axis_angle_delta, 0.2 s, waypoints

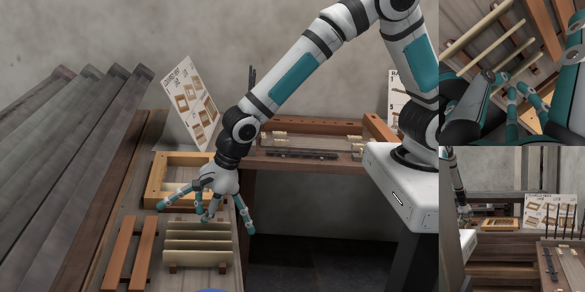R 618 109 884, 29 1 -96, 1 -100 0, 18, tips 0 -17 146, 113 -37 129, 10 14 147, -10 14 146, -113 -36 129. Camera 619 901 1446, -3 -90 -43, -100 2 4

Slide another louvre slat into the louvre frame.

position: 0.0 -0.1 0.0; gripper: 1.8; thumb: 0.0 0.0 -0.1; index: 0.1 0.0 0.0; middle: 0.0 0.0 0.0; ring: 0.1 0.0 0.0; little: 0.0 0.0 0.0
